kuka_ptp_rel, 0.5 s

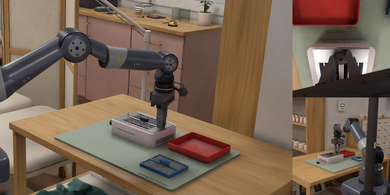R joints 18 69 27 0 83 48, 689 -204 80, 0 0 -100, -91 -41 0, 23. Torso joints 521. Camera -476 -1352 688, 65 69 -30, 74 -67 6

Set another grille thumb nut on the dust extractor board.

PTP_REL {A1 -0.01, A2 0.05, A3 -0.15, A4 0.05, A5 0.12, A6 -35.34}
GRIP(0.0)
